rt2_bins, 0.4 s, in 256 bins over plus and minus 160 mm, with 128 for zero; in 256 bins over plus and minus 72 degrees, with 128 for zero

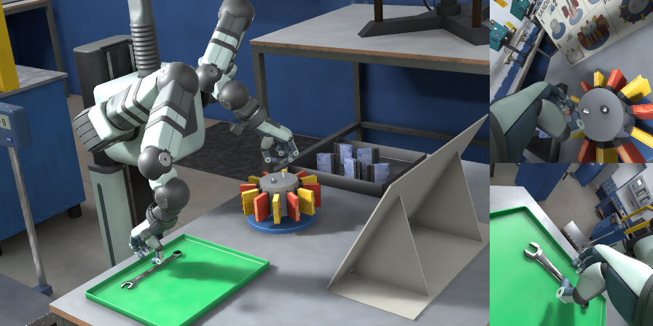R 354 -368 29, 1 1 -100, -100 4 -1, 15, tips 14 20 91, 14 59 91, 6 37 62, -8 34 55. L 453 5 137, 0 1 -100, -81 -59 0, 3, tips 15 -27 89, 15 -49 91, 6 -37 60, -8 -28 56. Base. Camera 1416 -1276 784, -60 71 -37, 79 61 -9

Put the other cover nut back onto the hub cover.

0 128 129 128 128 128 128 208 128 128 128 128 128 128 128 128 128 128 128 128 128 128 123 128 128 128 255 128 128 128 128 128 128 128 128 128 128 128 128 128 128 128
